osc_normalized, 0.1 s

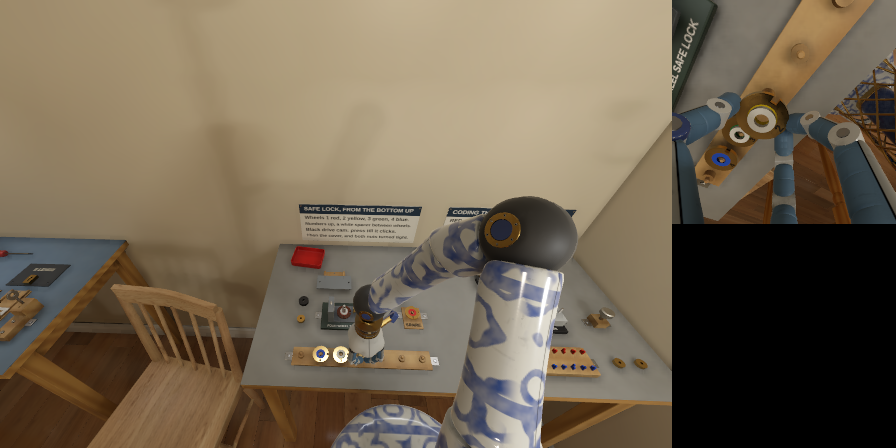R 361 92 62, 0 0 -100, -99 -11 0, 30, tips 0 -50 147, 9 5 146, -8 4 146. Base. Camera 25 154 805, 77 3 -64, 4 -100 0

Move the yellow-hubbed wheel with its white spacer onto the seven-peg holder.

[0.001, 0.000, -0.059, -0.007, 0.003, 0.001, 0.80, 0.000, 0.000, 0.000, 0.000, 0.000, 0.000, 0.000, 0.000, 0.000, 0.000, 0.000, 0.000]
